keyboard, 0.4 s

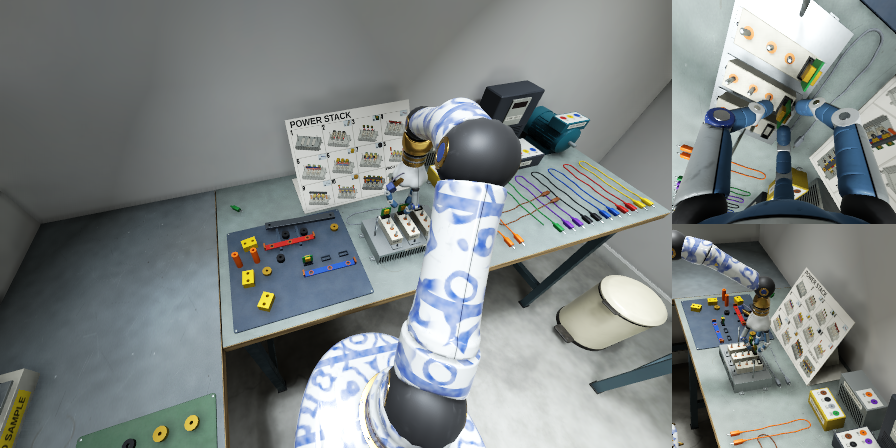R 199 584 579, 0 100 -6, -29 6 95, 31, tips 0 -23 146, 20 12 146, -21 12 146. Base. Camera 691, 0 76 65, 100 0 0

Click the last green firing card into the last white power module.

> a10 r50 s6
